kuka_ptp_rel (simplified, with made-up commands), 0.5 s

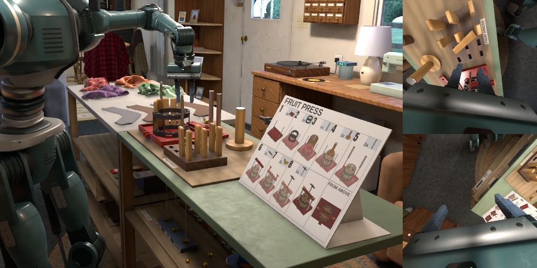R joints -23 135 51 99 -46 99 -138, 382 -250 520, 0 0 -100, 0 100 0, 110. L joints 99 65 -107 119 -94 84 -28, 392 296 218, 0 9 -100, -99 -15 -2, 34. Torso joints 486. Base. Camera 797 -1127 519, -23 93 -28, 97 24 1

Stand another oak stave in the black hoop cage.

R: PTP_REL {A1 -0.02, A2 -0.08, A3 -0.04, A4 0.15, A5 -0.06, A6 -0.11, A7 0.05}
L: PTP_REL {A1 -6.91, A2 -12.14, A3 -6.19, A4 -1.65, A5 -13.39, A6 -7.70, A7 -14.54}
SET_torso({t1 0.8})
